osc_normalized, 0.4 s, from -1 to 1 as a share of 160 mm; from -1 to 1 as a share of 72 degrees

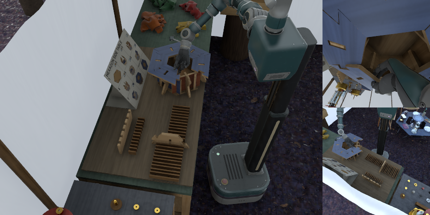R 424 -293 970, 52 86 -4, -16 5 -99, 7, tips 14 35 124, 24 57 125, 6 58 125, -10 43 56, -22 42 50. Base. Camera 570 966 2191, -3 -63 -78, -100 9 -4

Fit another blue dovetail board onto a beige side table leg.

[0.019, 0.018, -0.102, -0.004, -0.113, -0.015, 1.00, 0.000, 0.000, 0.000, 0.000, 0.000, 0.000, 0.000, 0.000, 0.000, 0.000, 0.000, 0.000, 0.000, 0.000, 0.000, 0.000, 0.000, 0.000]
